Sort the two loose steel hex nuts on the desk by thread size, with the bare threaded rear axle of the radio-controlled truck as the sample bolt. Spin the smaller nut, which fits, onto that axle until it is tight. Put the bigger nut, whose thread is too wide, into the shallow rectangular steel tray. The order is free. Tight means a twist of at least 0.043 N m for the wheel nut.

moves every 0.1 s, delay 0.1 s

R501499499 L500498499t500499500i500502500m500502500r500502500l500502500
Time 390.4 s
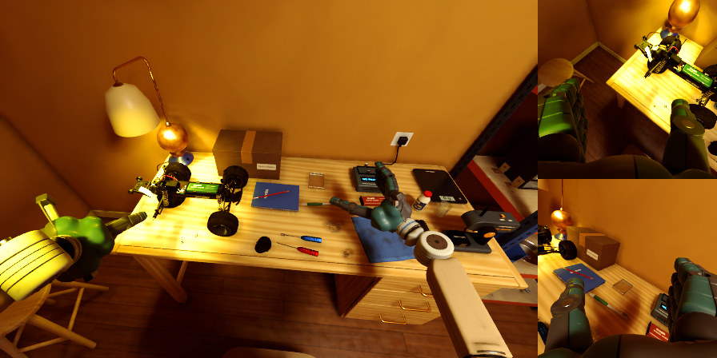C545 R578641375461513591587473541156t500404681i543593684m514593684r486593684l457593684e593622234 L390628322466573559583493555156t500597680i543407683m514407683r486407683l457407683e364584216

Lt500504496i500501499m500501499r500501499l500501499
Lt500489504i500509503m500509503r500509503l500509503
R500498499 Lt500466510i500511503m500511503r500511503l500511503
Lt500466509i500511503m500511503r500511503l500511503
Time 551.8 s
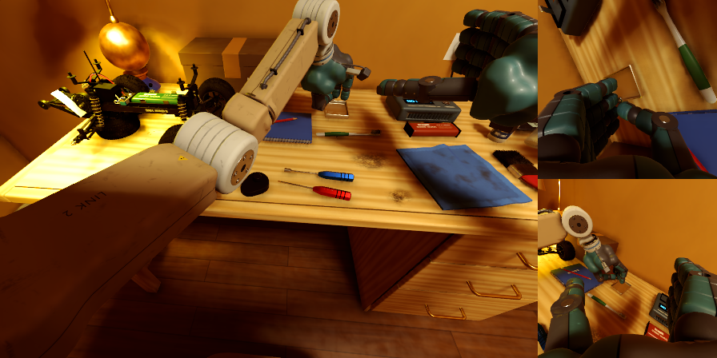C545 R575538358460513591587473542156t500404681i543593684m514593684r486593684l457593684e646531228 L544579411532582547455557431000t500496671i543472685m514472685r486472685l457472685e479551313

L503506500500499500500
hold
hold
hold
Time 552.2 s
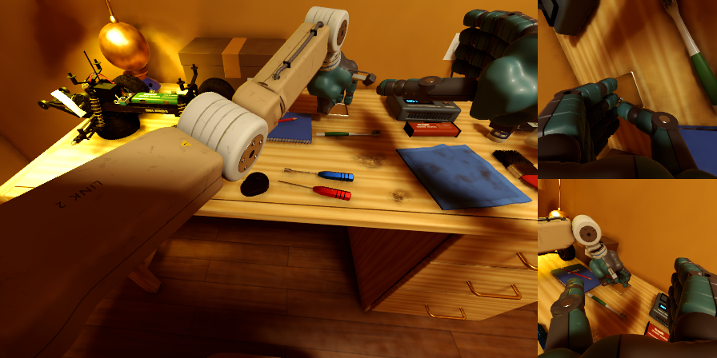C545 R575538358460513591587473542156t500404681i543593684m514593684r486593684l457593684e646531228 L547583412530583547456556430000t500496671i543472685m514472685r486472685l457472685e482546313

hold
L498501496
L498503497
L497504497
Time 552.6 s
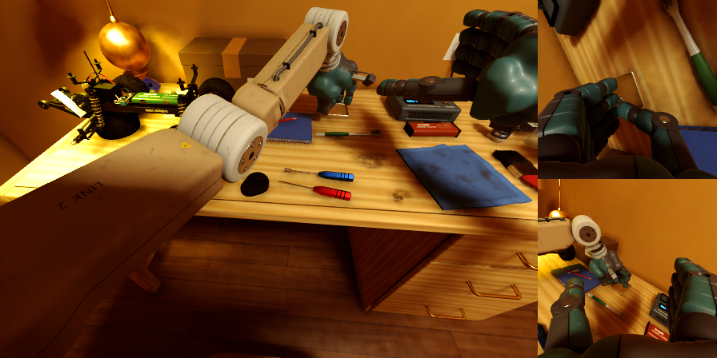C545 R575538358460513591587473542156t500404681i543593684m514593684r486593684l457593684e646531228 L547583412530583547456556430000t500496671i543472685m514472685r486472685l457472685e482546313

L497503496
L498504496
L498504496
L498504496
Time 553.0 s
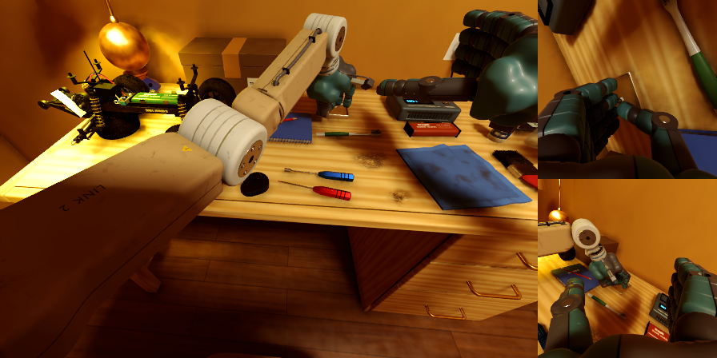C545 R575538358460513591587473542156t500404681i543593684m514593684r486593684l457593684e646532228 L547586412530583547456556430000t500496671i543472685m514472685r486472685l457472685e482548312

L498505496
L498503496
R501497495 L497498496
Lt500499500
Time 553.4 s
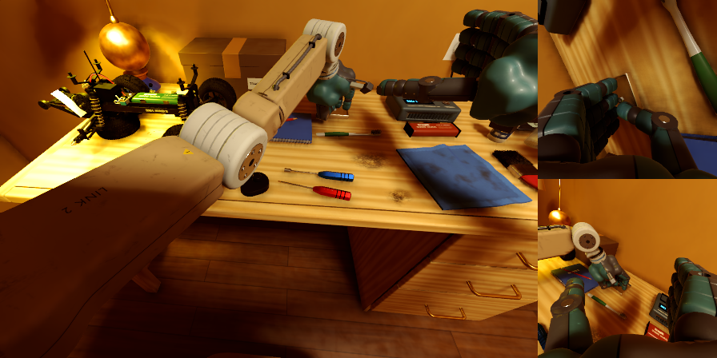C545 R575538358460513591587473542156t500404681i543593684m514593684r486593684l457593684e646531228 L547588412530583548456556430000t500494670i543473685m514473685r486473685l457473685e482549312

hold
R500498494
hold
hold
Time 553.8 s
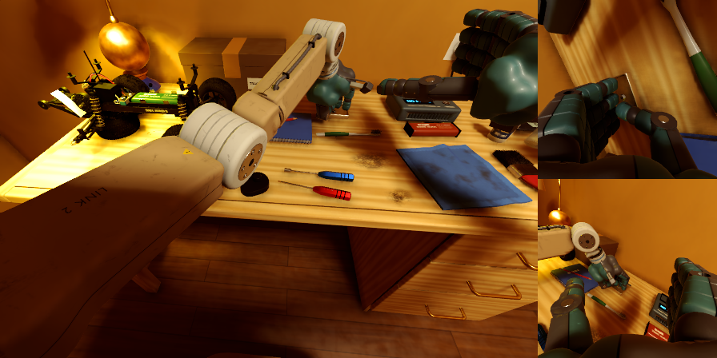C545 R575538358460513591587473542156t500404681i543593684m514593684r486593684l457593684e646531228 L547588412530583547456556430000t500494670i543473685m514473685r486473685l457473685e482549312

L496487495t500514507i500509499m500509499r500509499l500509499
L494475493t500533511i500503499m500503499r500503499l500503499
L490466491501500500500t500537510i500496499m500496499r500496499l500496499
L485463488t500533505i500487499m500487499r500487499l500487499
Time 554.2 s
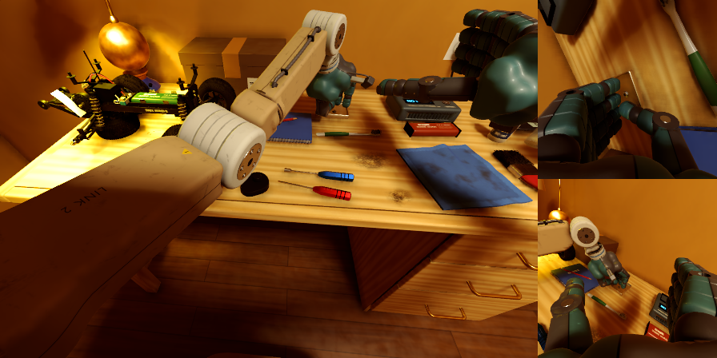C545 R575538358460513591587473542156t500404681i543593684m514593684r486593684l457593684e646531228 L546582411530583548456556430000t500504675i543478684m514478684r486478684l457478684e481549312

L480461486501501499500t500529502i500483500m500483500r500483500l500483500
L476461485t500525501i500482500m500482500r500482500l500482500
L472464484t500523500i500482500m500482500r500482500l500482500
L471469483500500500500
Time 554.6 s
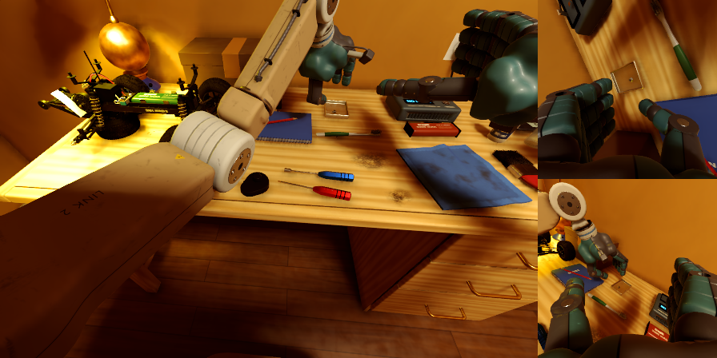C545 R575538358460513591587473542156t500404681i543593684m514593684r486593684l457593684e646531228 L538566406531581549456558432051t500538680i543461684m514461684r486461684l457461684e476553314

L473476483
L476482486
L481487489500501500500
L486492492
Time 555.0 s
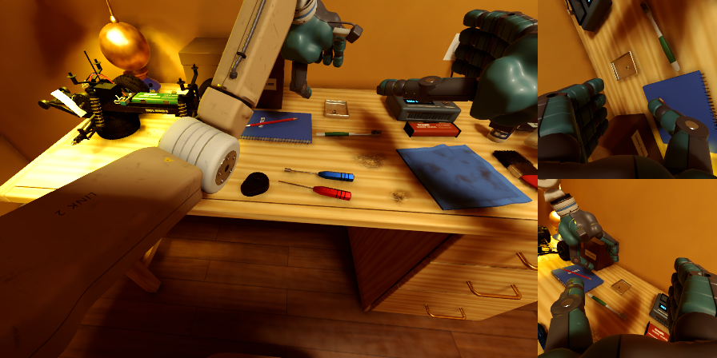C545 R575538358460513591587473542156t500404681i543593684m514593684r486593684l457593684e646531228 L527555400532581550456559432078t500553680i543449684m514449684r486449684l457449684e470556316

L493496495
hold
L499498499
hold
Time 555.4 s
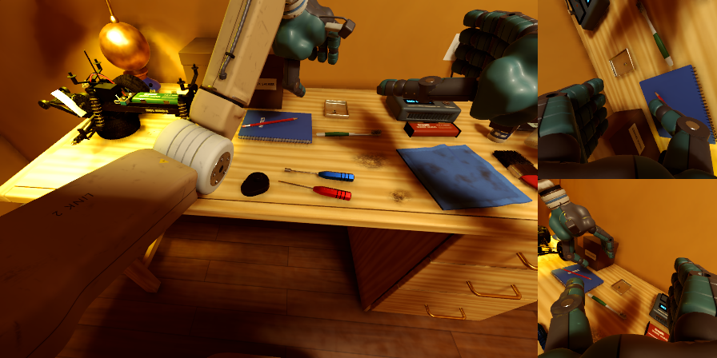C545 R575538358460513591587473542156t500404681i543593684m514593684r486593684l457593684e646532228 L524553398532581550456559432079t500554680i543449684m514449684r486449684l457449684e468557316

hold
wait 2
L499497499
hold
hold
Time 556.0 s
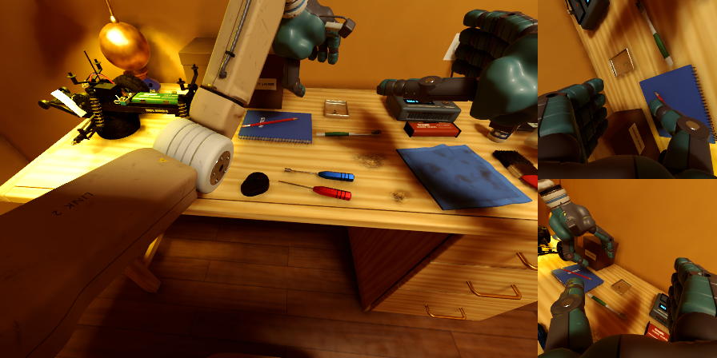C545 R575538358460513591587473542156t500404681i543593684m514593684r486593684l457593684e646531228 L523553398532581550456559432079t500554680i543449684m514449684r486449684l457449684e468557317

hold
hold
hold
hold
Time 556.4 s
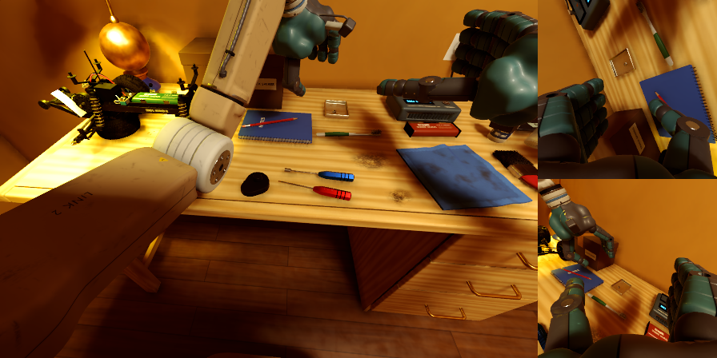C545 R575538358460513591587473542156t500404681i543593684m514593684r486593684l457593684e646531228 L524553398532581550456559432079t500554680i543449684m514449684r486449684l457449684e468557317

hold
hold
hold
hold
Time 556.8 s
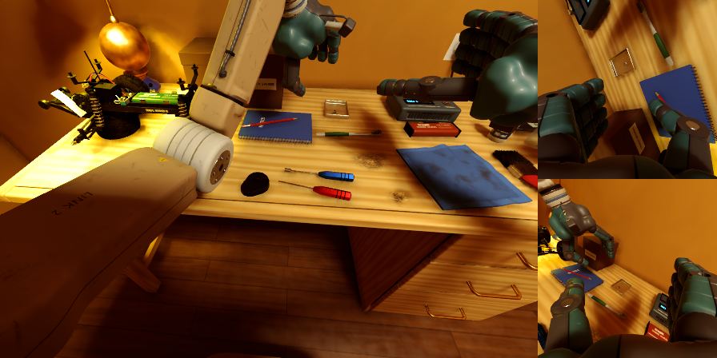C545 R575538358460513591587473542156t500404681i543593684m514593684r486593684l457593684e646531228 L523553398532581550456559432079t500554680i543449684m514449684r486449684l457449684e468557317

hold
hold
hold
hold
hold
hold
hold
hold
hold
hold
hold
hold
hold
hold
hold
hold
hold
hold
hold
hold
hold
hold
hold
hold
hold
hold
hold
hold
hold
hold
hold
hold
hold
hold
hold
hold
hold
hold
hold
hold
hold
hold
hold
hold
hold
R501497494
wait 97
done
